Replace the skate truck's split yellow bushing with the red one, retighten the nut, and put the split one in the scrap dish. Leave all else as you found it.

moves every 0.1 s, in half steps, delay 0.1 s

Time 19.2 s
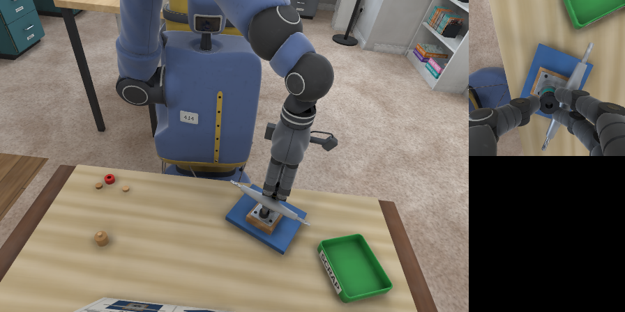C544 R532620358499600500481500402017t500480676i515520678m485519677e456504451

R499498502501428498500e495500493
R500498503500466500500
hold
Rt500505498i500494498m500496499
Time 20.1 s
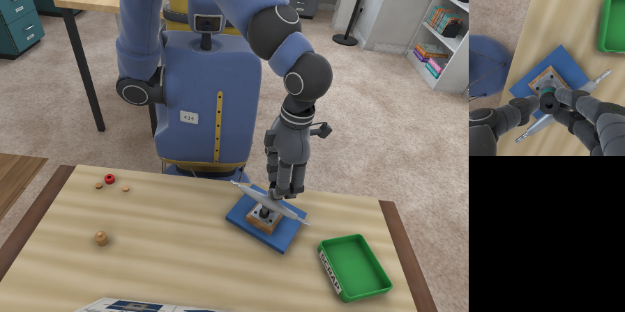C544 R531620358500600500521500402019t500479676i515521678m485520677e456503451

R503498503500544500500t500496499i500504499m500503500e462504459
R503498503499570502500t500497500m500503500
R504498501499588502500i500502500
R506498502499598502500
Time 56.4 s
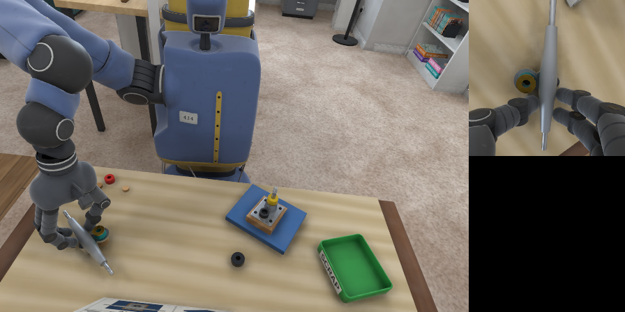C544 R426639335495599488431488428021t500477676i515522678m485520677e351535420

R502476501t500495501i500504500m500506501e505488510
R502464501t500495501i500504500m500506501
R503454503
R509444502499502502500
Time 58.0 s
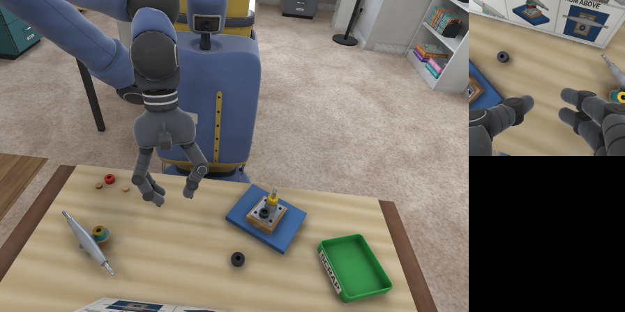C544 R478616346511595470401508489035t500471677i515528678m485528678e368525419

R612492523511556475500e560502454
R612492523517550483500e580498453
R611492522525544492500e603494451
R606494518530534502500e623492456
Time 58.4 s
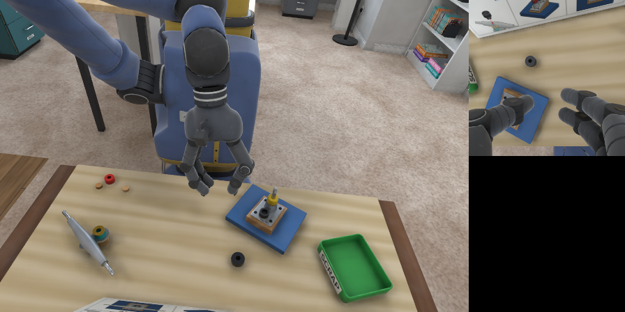C544 R502614351513596475407520529035t500471677i515528678m485528678e383524410

R600496515530528508500e632494463
R598498518529522512500
R595500519525518514500
R579506515516512509500
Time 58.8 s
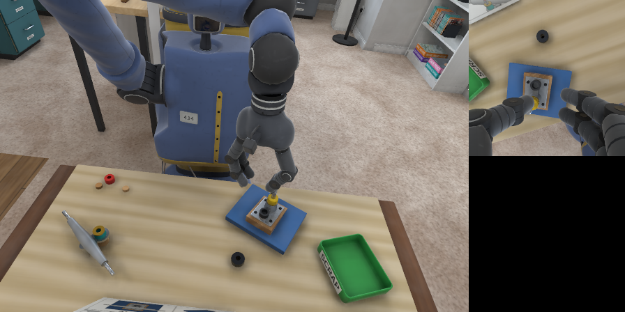C544 R522614355503600495414506550035t500471677i515528678m485528678e412522403

R556510511507508504500e571500500
R526506507502504501500e536496507
Re513498503
R502500501500500500500
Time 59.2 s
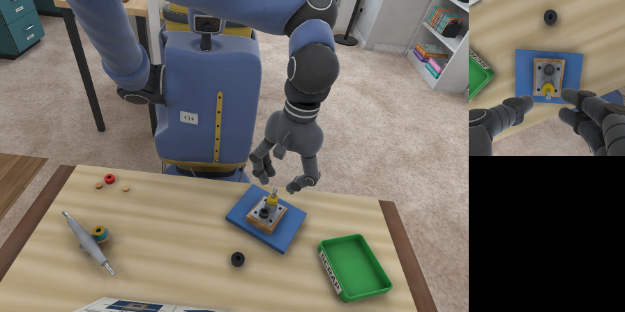C544 R532615357499600500417499555035t500471677i515528678m485528678e429521403

hold
R502502501
R502514501
R500530500
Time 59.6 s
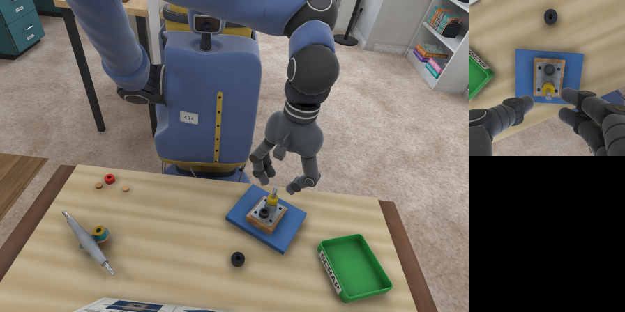C544 R532616357499600500417499555035t500471677i515528678m485528678e429522403

R500544500
R502548501
R502544501
R502536501m500499500
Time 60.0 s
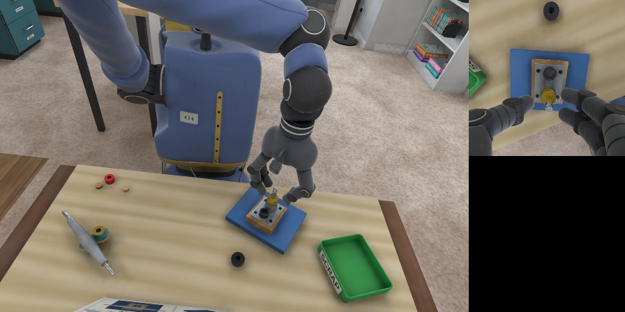C544 R532626356499600500417499555035t500471677i515528678m485528678e428525397

R500524503t500504499i500497499m500497499
R502516504t500501500i500498500m500499500
R502506501t500504499i500497499m500497499
Rt500499500i500500501m500500501
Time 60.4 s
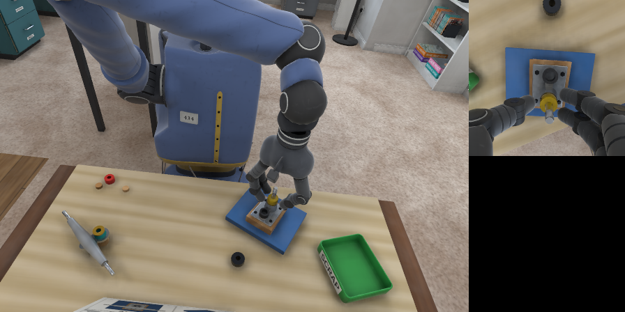C544 R532631357499600500417499555032t500472676i515527678m485527678e427528394

R502498501
Rt500507501i500493501m500493501
Rt500511501i500488500m500488500
Rt500511500m500492499
Rm500493499
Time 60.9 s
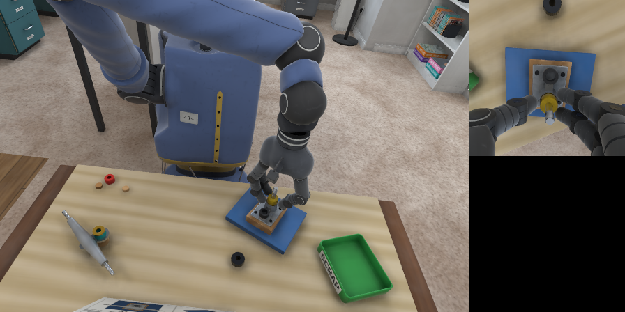C544 R532631356499600500417499555020t500478677i515521679m485521679e427529394

Rt500503499i500498499m500497499
Rt500507497i500495498m500493498
Rt500511495i500491496m500491496
Rt500512495m500490496
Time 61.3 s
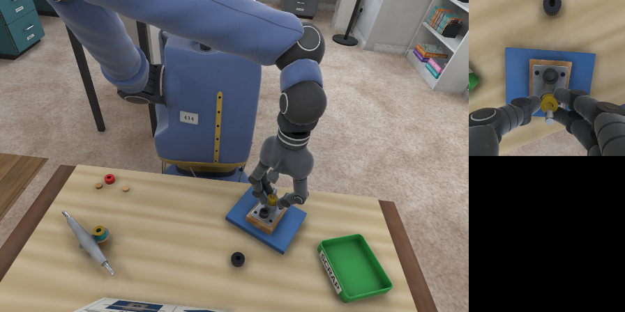C544 R532631356499600500417499555015t500481677i515518679m485518679e427529394

Rt500512495i500491497m500489496
hold
hold
R502488501
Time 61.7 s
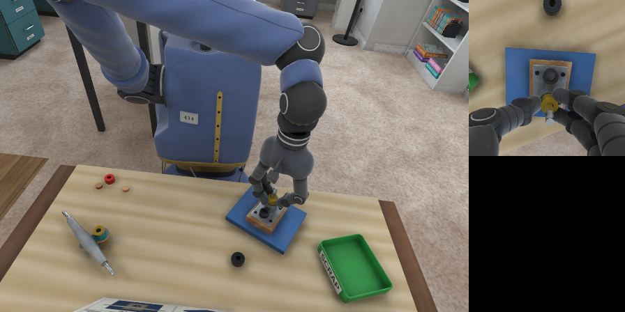C544 R532631356499600500417499555012t500482676i515516678m485517678e427529394

R502476501
R502462501
R502454501e505480525
R503452503e508478528
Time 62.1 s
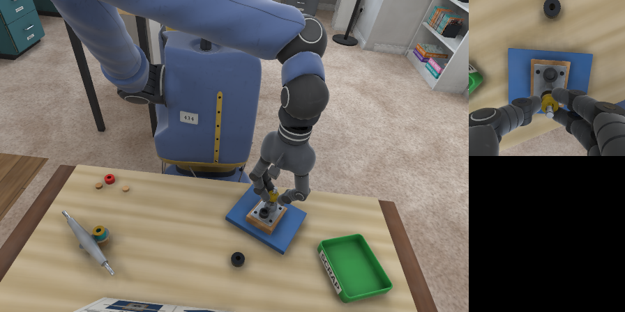C544 R532627356500600500417500555012t500482676i515516678m485517678e427527396

R503448503e509478529
R502444501e511478530
R504444498498498499500
R519466490495492496500
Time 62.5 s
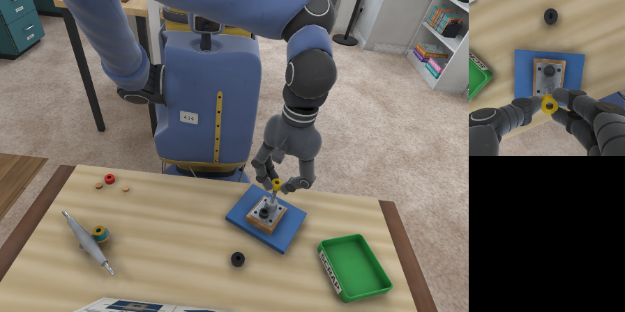C544 R532616356500600500416500555012t500482676i515516678m485517678e429522403

R535494478488484492500
R546512468479474487500
R547518467473464482500
R550520467470450482500
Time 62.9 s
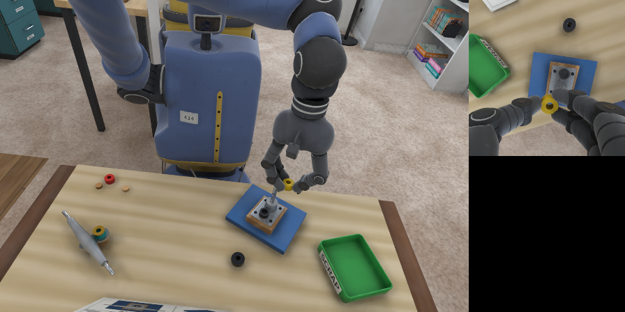C544 R538613352505600493411508545012t500482676i515516678m485517678e429521403

R551524465468438488500
R555524463470426498500e508502497
R554524465474418506500e529498504
R553522464474414512500
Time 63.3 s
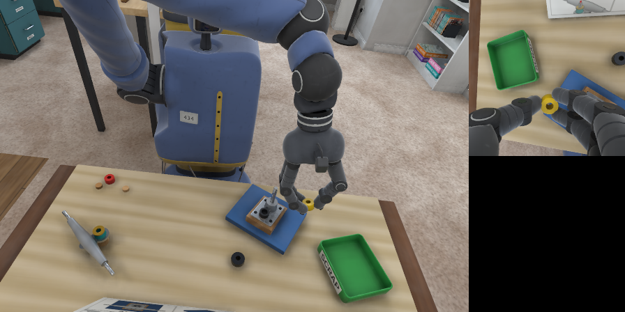C544 R549618343518596478402519501012t500482676i515516678m485517678e428523401

R550524464474414515500
R554526462476414516500
R558530460477418517500
R565538453483424520500
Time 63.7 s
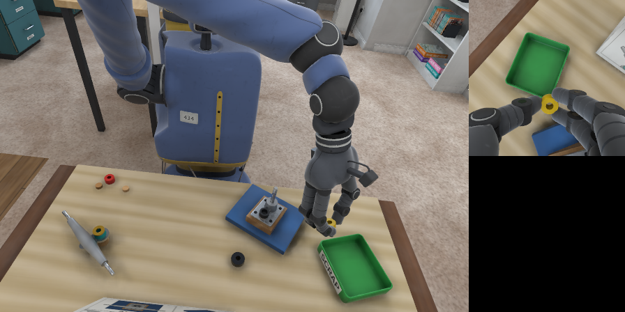C544 R559623335522594475419504441012t500482676i515516678m485517678e439522403

R567544450489434519500
R555546461494454513500
R534540476495474506500
R515522489494488500500
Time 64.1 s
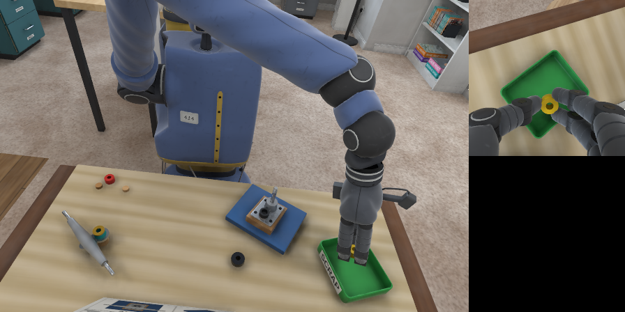C544 R572632326521595477454489412012t500482676i515516678m485517678e457527401

hold
hold
hold
hold
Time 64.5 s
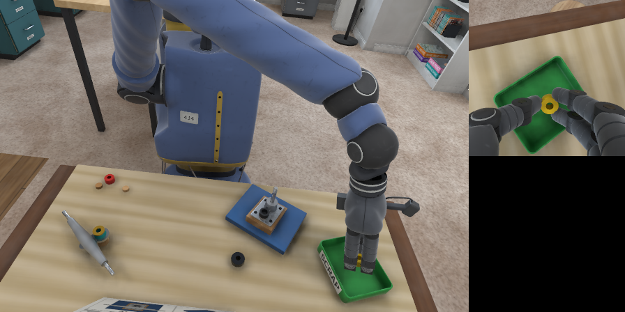C544 R574635324522595476459487410012t500482676i515516678m485517678e459528400

hold
R499498502
hold
R499500502
hold
R500498503
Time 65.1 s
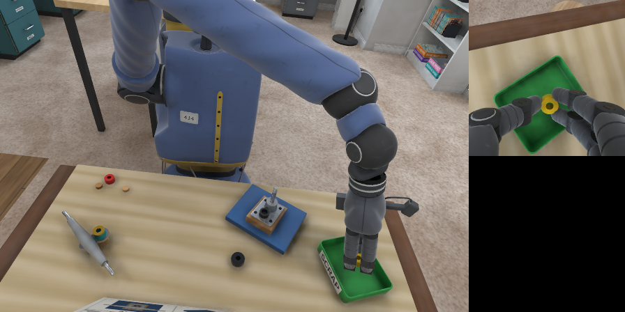C544 R574635324522595476459487410012t500482676i515516678m485517678e458528400

hold
R500504503
R500518503
R502526504
R502528504
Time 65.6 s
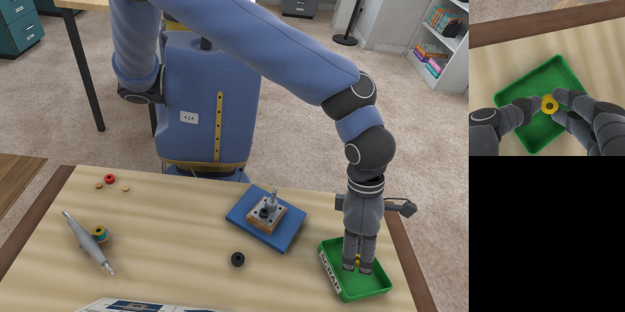C544 R574637324522595476459487410012t500482676i515516678m485517678e458529400

R500522503
R499516502
R500508503
R500502503
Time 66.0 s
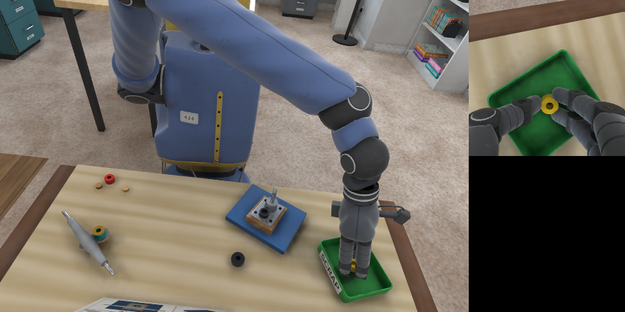C544 R574642324522595476459487410012t500482676i515516678m485517678e459530398

hold
hold
Rt500506498i500496499m500495499
Rt500499500i500499500m500499500
Rt500498500i500501500m500501500
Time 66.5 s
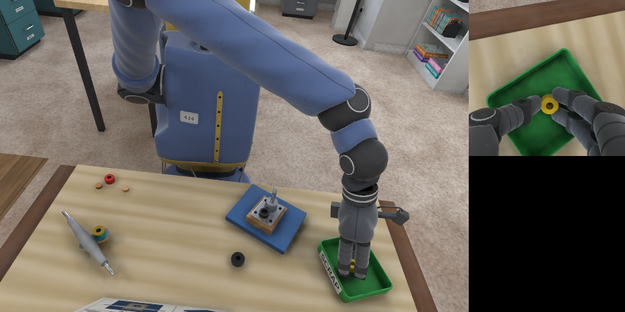C544 R574643324522595476459487410012t500482676i515516678m485518678e459531397

R502496501t500497500i500503500m500503500
R502486501t500497500i500504500m500504500
R502476501t500501500i500500499m500500499
R500460503t500494500i500508500m500507500
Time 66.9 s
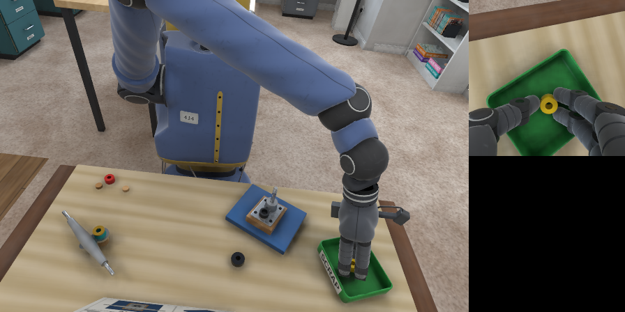C544 R574642324522595476459487410019t500478677i515519678m485520679e459530398

R499446502t500493500i500509500m500508500
R488430505500504500500m500507500e489476528
R471424512501508498500t500496500i500504500e473470532
R437430524503514497500
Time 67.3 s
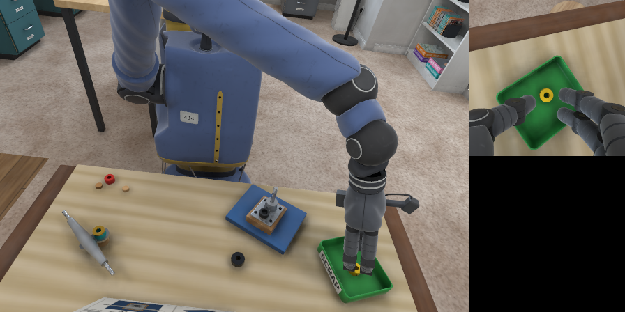C544 R573632325522595476458487410032t500472677i515527678m485527678e457527402

R407450534502518494500
R388468541499522492500
R383480544501526490500
R384490545502532491500
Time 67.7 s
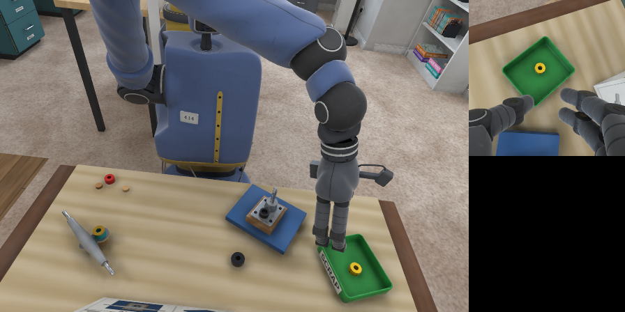C544 R556621331523594474447489416035t500470677i515528678m485528678e438519408

R386496544505538491500e390486524
R390500545508544491500
R390502545511550491500
R390506542513554491500
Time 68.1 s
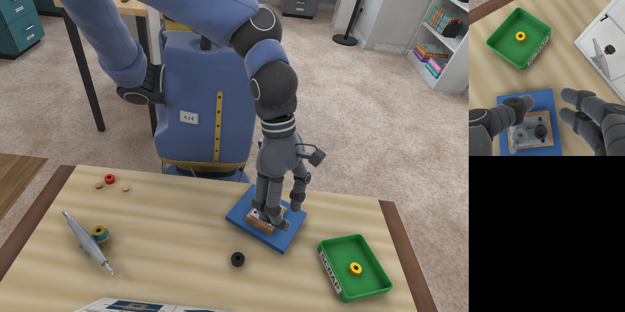C544 R531619340523592470426497433035t500470677i515528678m485528678e412515414

R391506541515558492500e412506522
R394506540515560492500e418506524
R395508542516562490500e417510526
R394510540516564490500
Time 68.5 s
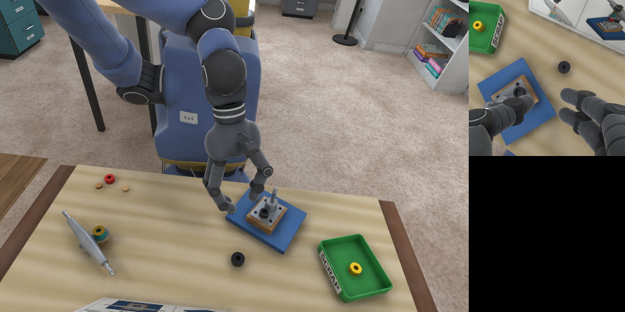C544 R508621349519593470406509468035t500470677i515528678m485528678e392516419

R394510540515564492500e408530508
R395510542512560492500e403540499
R394512540511558494500
R392512539515556497500
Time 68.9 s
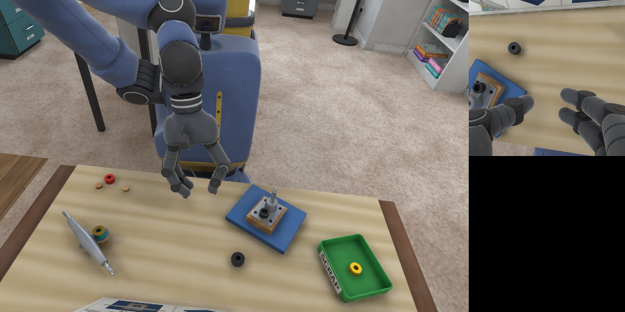C544 R485623357514595471403519514035t500470677i515528678m485528678e371522422

R392512539518552500500
R392514539521546503500e422548504
R392516539524540505500
R392518536526534507500
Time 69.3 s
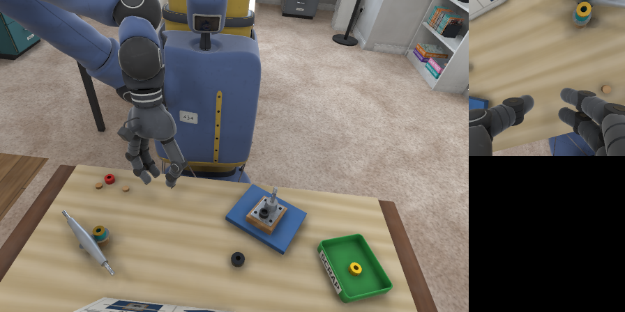C544 R462626366508597478415518550035t500470677i515528678m485528678e353530426

R395518539526528507500e445524530
R394524540523524507500e449518543
R401528538518520507500e449522541
R425532528512514505500e458528524
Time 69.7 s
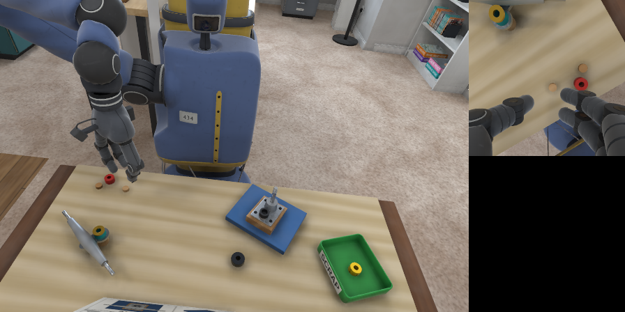C544 R439631374502600494428506569035t500470677i515528678m485528678e340537432

R453530518507510504500
R479518509
R495504503
R502498501500500503500
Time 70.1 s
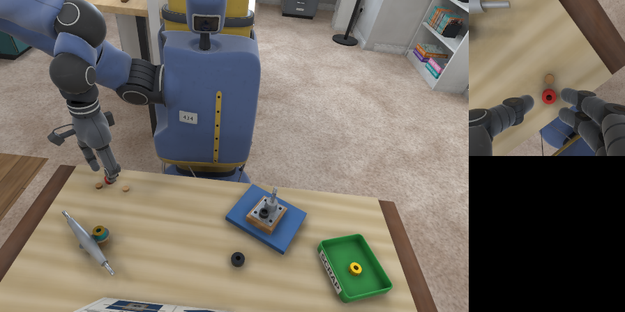C544 R427637378501600500433501574035t500470677i515528678m485528678e332542436

hold
R502500501
R505510504
R508520507
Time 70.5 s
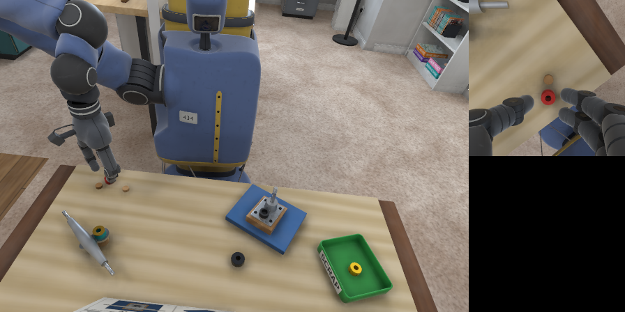C544 R427638378500600500433500575035t500470677i515528678m485528678e333541436

R506526505
R502526504t500501500i500499500m500499500
R500522503t500504499i500497499m500497499
R502514501t500501500i500499500m500499500
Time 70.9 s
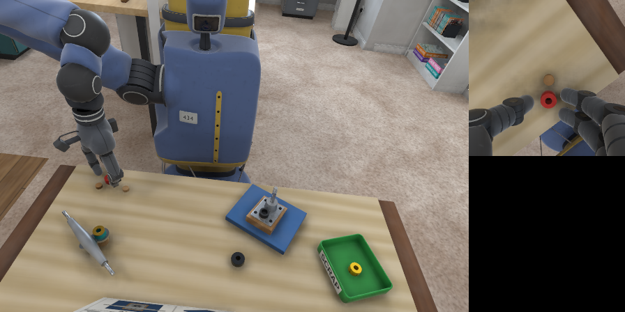C544 R427643379499600500433499574035t500470677i515528678m485528678e332543433

R503506503t500505499i500496499m500496499
Rt500500501i500499500m500499500
Rt500499500
Rt500503500i500497500m500497500
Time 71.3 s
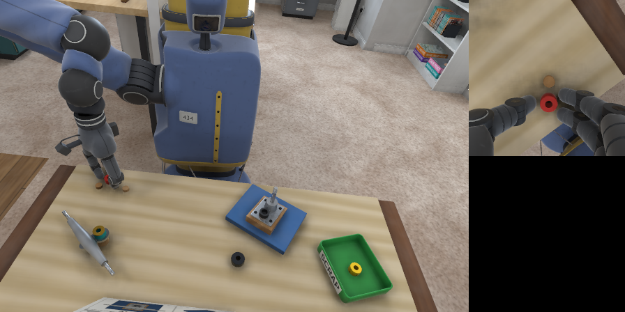C544 R428645379500600500433500575029t500474676i515525678m485525678e332544432

Rt500511500i500489500m500489500
Rt500501500i500501500m500500501
Rt500505498i500497499m500497499
Rt500509497i500493498m500493498
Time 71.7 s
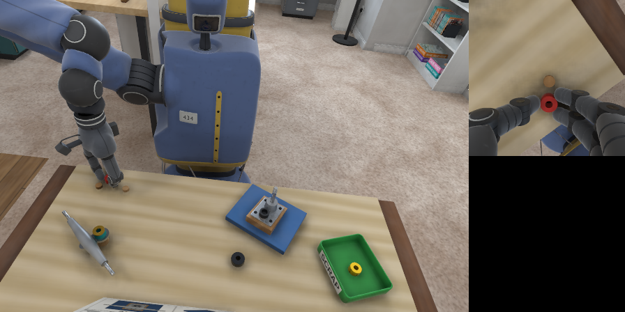C544 R428645379500600500433500575020t500479676i515521678m485520678e332545432

Rt500513496i500489498m500489497
R502498501i500491498
hold
hold
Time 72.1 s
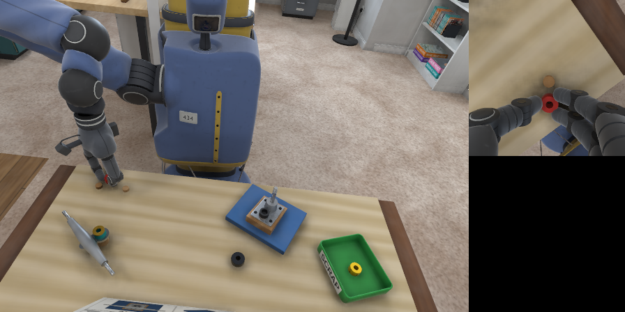C544 R427645379500600500433500575013t500482675i515518677m485517677e332545432

hold
R502484501
R504468501e501488517
R510448501e510478522
R524434497497498500500e520472520
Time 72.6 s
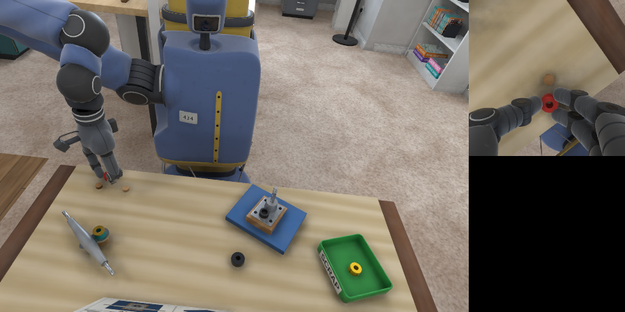C544 R428641379500600500433500574013t500482675i515518678m485517678e332543433

R556436490490498499500e533466507
R590444485480496499500e546460495
R607456484473494495500e547466488
R611464482471494491500e540474487
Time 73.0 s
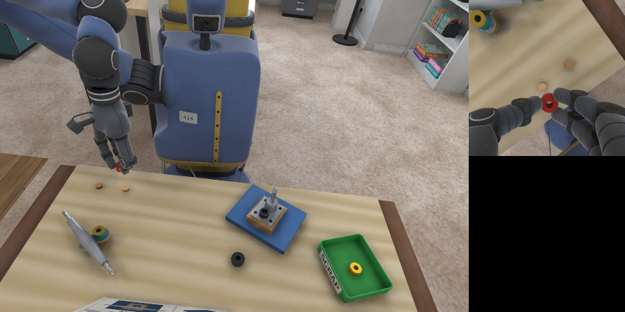C544 R441629376500600490432507573013t500482675i515518678m485517678e341535435

R612470480475492489500e545478478
R619472479482490490500e554476468
R625474478489488491500e565476458
R626474477494486492500e573478455
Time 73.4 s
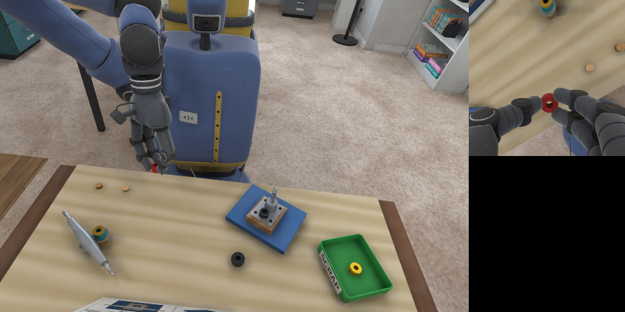C544 R465623371507597476428522566013t500482675i515518678m485517678e353528430

R626476474497486492500e575482453
R627478475497486492500e580484453
R627478475501486496500e593484451
R624480475507488501500e610486449
